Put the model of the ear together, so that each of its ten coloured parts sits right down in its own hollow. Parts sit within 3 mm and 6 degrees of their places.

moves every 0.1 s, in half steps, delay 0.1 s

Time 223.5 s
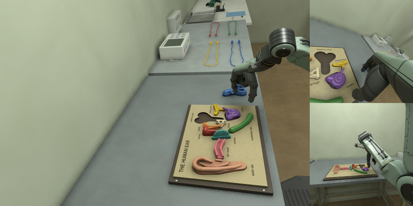C531 R570625456498600502460497592043t519514649i519599650m508552589r487548580e663607439

R520500586502518499500t500491500i500509500
R520500586502516499500i500505500
R520500586500516500500
R519500584500518500500
R518500580502518499500
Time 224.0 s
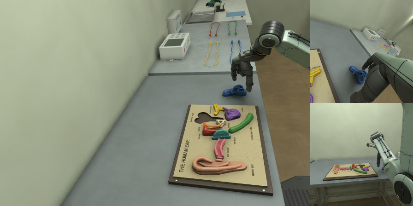C531 R576625482499600501477499597061t519501649i519611650m508552590r487548580e663607435

R516502570502514499500
R514508556502510499500
R508514537502508499500
R504522520
R502522508502502499500
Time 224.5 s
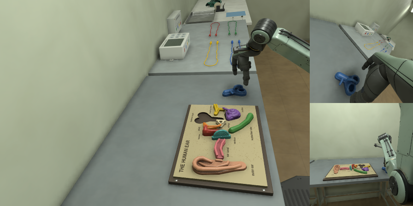C531 R580628498499600501488499599061t519501649i519611650m508552590r487548580e659607434

R501514502
R500506500
hold
hold
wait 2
R500504500
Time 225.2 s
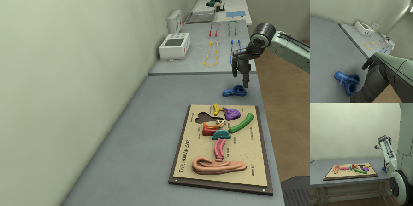C531 R580631498500600501488499599061t519501649i519611650m508552590r487548580e660607434

R500516500500498500500
R500526500
R500534500500496500500
R500536500
R502532499
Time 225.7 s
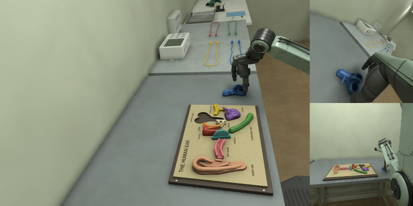C531 R580637498500600501486499599061t519501649i519611650m508552590r487548580e662607433

R499524498t500502500i500499500
R499514498t500506500i500495500
R500506500t500509500i500492500
Rt500510500i500490500
Rt500501500i500499500
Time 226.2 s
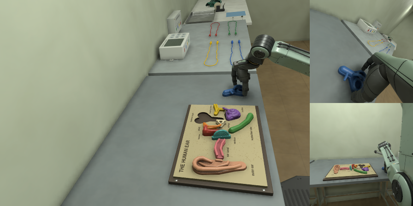C531 R580642498500600501486499599051t519508649i519604650m508552590r487548580e664607432

Rt500505500i500496500m500500498r500500499
Rt501512500i501489500m500499496r500500496
Rt501516500i502484500
Rm500500496r500500496
Rt500517499i501482499m500500496r500500497
R500498500m500500496r500500497
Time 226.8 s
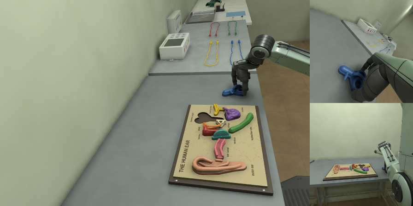C531 R580641498500600501486499599047t520511649i520602650m508551586r487548576e664607432

R500492500500498500500m500500496r500501497
R498480499500496500500m500500496r500501497
R493470496500492500500
R480462489500478500500m500501497r500501497
R465458481501462502500
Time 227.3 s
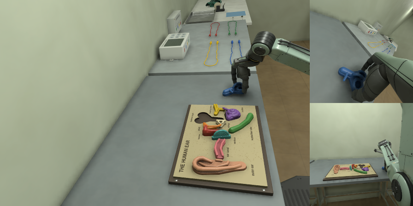C531 R579638498500600501483499598046t519511649i519602650m508552579r487549571e663607432

R454458471499450502500
R450460464499440502500m500502498r500502499
R448464463499436502500
R449472460497436503500
R451480458497434503500
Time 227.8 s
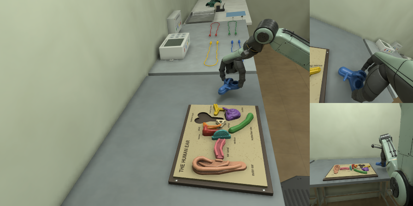C531 R567627489498600501438498579048t519511649i519602650m508554575r487552568e660607434

R453488457497434503500
R455496457495434504500
R454498455494434502500
R456500456496436501500
R458500456494436502500
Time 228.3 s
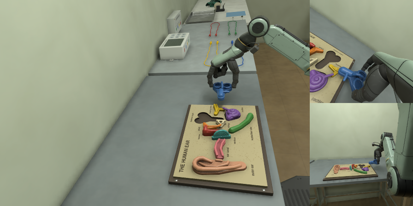C531 R555624478497600497405499533048t519511649i519602650m508555575r487552568e651608438

R460500453494434500500
R458500454496434499500
R458500456496436499500
R460502455494436500500
R458506454494434500500
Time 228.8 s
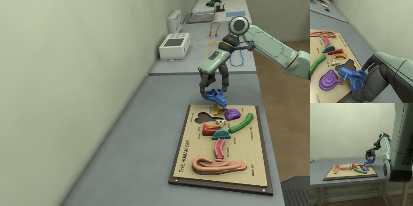C531 R543624465502600494406499465048t519511649i519602650m508555575r487552568e636606447

R458510456495434497500
R459518458497438497500
R461526459498442499500
R467530466498452499500
R476526475498464499500
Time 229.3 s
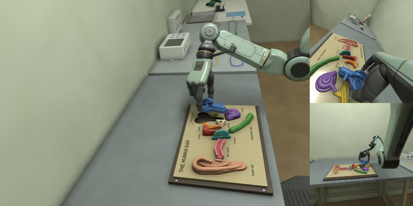C531 R532628453508599494443499418048t519511649i519602650m508555575r487552568e615600453

R488520487498480499500
R494514493500492500500
R498508499
R500504500
hold
